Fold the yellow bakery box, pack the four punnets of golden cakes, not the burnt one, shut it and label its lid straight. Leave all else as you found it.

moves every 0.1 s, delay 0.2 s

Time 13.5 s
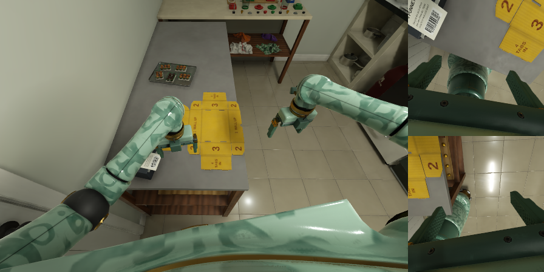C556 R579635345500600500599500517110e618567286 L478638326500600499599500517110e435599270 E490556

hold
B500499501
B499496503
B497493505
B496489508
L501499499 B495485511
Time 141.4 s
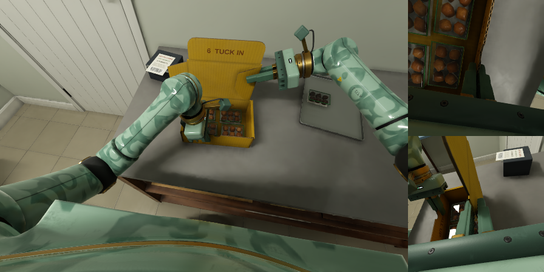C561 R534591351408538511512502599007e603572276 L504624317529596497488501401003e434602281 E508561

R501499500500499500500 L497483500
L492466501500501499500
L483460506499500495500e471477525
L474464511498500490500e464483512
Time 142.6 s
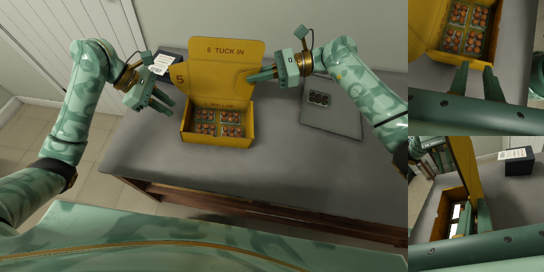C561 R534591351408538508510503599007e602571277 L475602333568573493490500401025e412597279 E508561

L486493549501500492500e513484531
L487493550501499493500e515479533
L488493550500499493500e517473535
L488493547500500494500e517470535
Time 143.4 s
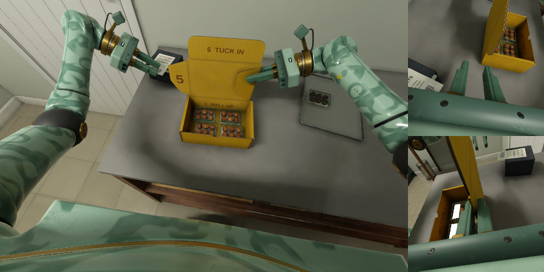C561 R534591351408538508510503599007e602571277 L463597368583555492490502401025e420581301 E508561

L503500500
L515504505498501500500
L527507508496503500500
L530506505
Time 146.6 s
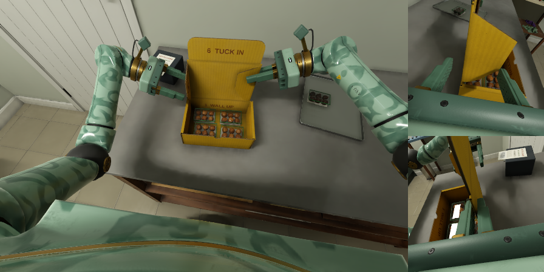C561 R534591351408538508510503599007e602572277 L484599351591539489488499401076e428596288 E508561

L496457516509499516483e490473527
L501452518510499519500e494466532
L502452518510498519483e496461533
L505452519510498518500e500456533
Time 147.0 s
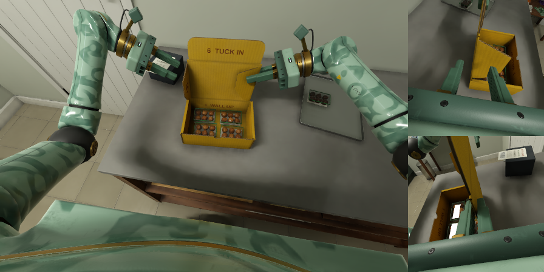C561 R534591351408538508510503599007e602572277 L481583358581558495489508401042e423585298 E508561

L511455519509498517491e508455531
L526467516506499513500e522464525
L541481512503499510500e534474519
L550493504502498512500e539478514
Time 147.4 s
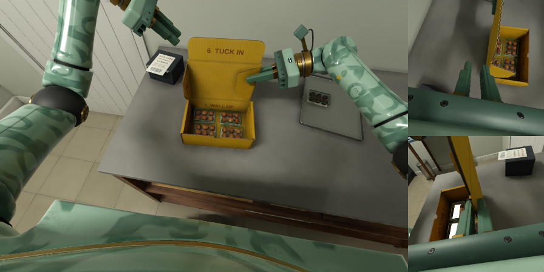C561 R534591351408538508510503599007e602572277 L485566365567575505488517402016e424571308 E508561

L551499498502496517500e540477511
L550501493503496521500e543473509
L550502491503496522500e547471506
L552501490503497517500e549473501
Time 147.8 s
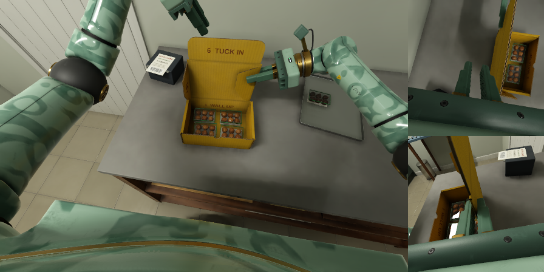C561 R534591351408538508510503599007e602571277 L505564366549587509488517402016e439560315 E508561

L549500489502498511500e546478496
L530500492501499505500
L511500496
hold
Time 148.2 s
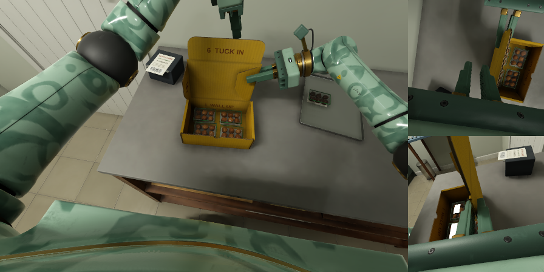C561 R534591351408538508510503599007e602572277 L525564362528595514488517402016e459548316 E508561

hold
L499499491500499500500
L498498482499498500500
L497500476497499500500
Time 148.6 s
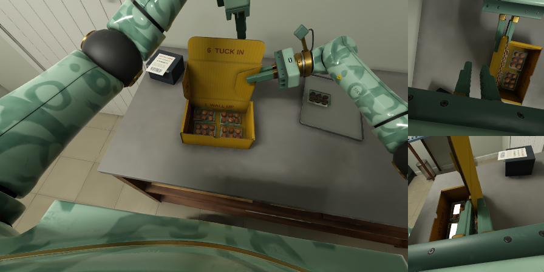C561 R534591351408538508510503599007e602571277 L526564362527595514488518402016e461548315 E508561

L497504475495500500523
L498511478492500501500
L499519483491500501521
L499525490491500501500
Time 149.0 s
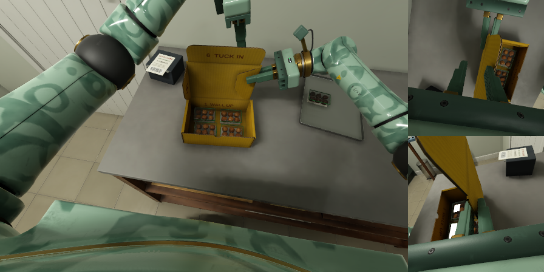C561 R534591351408538508509502600009e602572277 L525565353527596510490514401038e457550316 E508561

L499527495492500501496
L500529498495500501500e504519494
L500526498498500500500e503520493
L500517499e501514495
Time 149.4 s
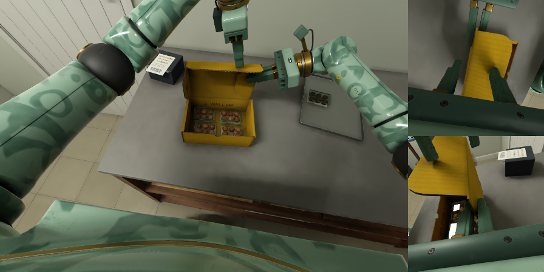C561 R534591351408538509510502599007e602572277 L524575349526597498490501401047e456555315 E508561

hold
L500503500
hold
hold
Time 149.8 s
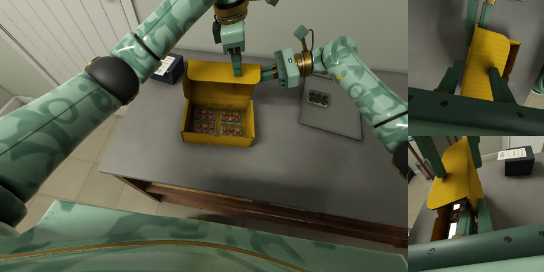C561 R534591351408538508510502599007e602572277 L524579349526597497490500401047e457559314 E508561

hold
R498501492502500501536
R497503485504500500540
R501504481505500500540
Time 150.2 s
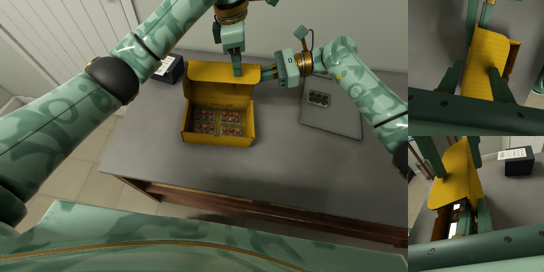C561 R534591351408538509510502599007e602572277 L524580349526597497490500401047e456559314 E508561

R509503484505500500540
R520501489503500500533
R528499493
R530499494499500498500
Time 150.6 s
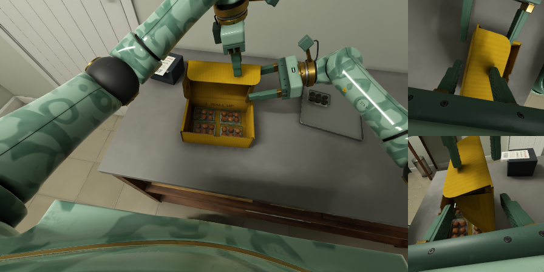C561 R537592344408538512510494599082e609575269 L524580349526597497490500401047e457559314 E508561

R528502492498500493487
R521509482497500479500
R515516471495501465489
R511520466493501458500
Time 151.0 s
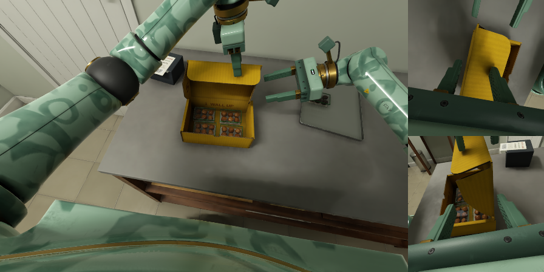C561 R548594339414550511510496599069e615570265 L524580349526597497490500401047e456559314 E508561

R509521467493501459497
R497524478495501470500
R484527489497501482500
R477531497498500492500
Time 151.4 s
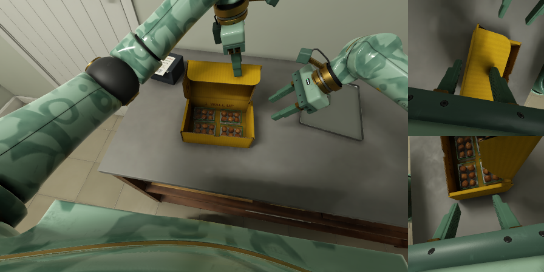C561 R552601328448585506510499599055e620561265 L524580349526597497490500401047e457559314 E508561

R479531500
R487527500
R495519500
R499510500501500500500
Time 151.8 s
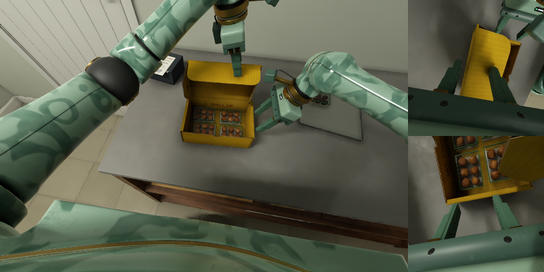C561 R543614326458591504510501599055e615564270 L524580349526597497490500401047e457559314 E508561

hold
hold
R501507500 L499507492503501500497
L498512483505501500500
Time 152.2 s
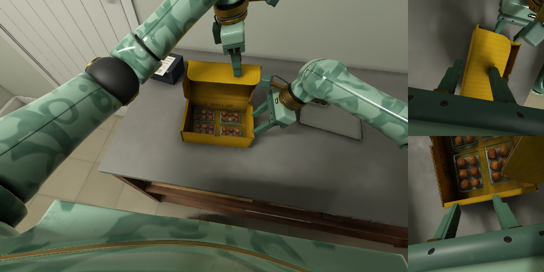C561 R542617327457590505510499599055e613566271 L524580349526597498490500401047e457559314 E508561

R501508500 L497516478507501499500
L497517479507500499500
L497519480507500500503
L497522482508500500507e492527488
